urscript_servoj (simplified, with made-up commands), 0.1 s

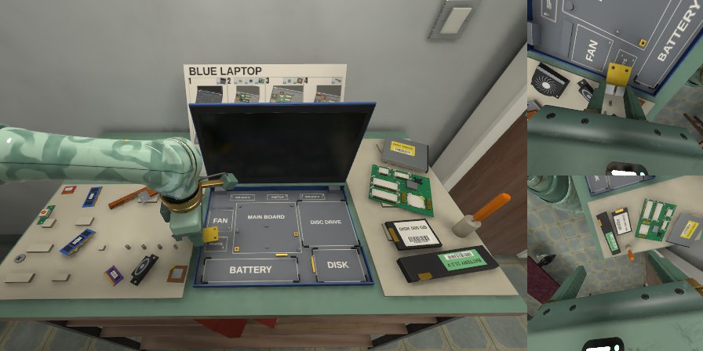R joints 165 72 -133 111 164 -132 -7, 372 -392 332, 0 1 -100, 100 1 0, 110. L joints 96 37 -106 117 108 -91 27, 403 138 52, -1 0 -100, -99 -17 1, 31. Torso joints 322. Base. Head -1 47. Camera 151 -1 508, 68 -1 -73, -1 -100 0
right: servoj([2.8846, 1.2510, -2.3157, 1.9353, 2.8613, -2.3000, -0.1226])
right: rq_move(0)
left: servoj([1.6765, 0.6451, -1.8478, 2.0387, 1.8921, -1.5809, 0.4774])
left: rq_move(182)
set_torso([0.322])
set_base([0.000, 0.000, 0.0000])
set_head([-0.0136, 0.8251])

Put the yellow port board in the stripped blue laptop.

right: servoj([2.8852, 1.2503, -2.3154, 1.9362, 2.8621, -2.2994, -0.1215])
left: servoj([1.6260, 0.6098, -1.8381, 2.0261, 1.8364, -1.5698, 0.3514])
left: rq_move(254)
set_base([0.000, 0.000, 0.0002])
set_head([-0.0159, 0.8262])
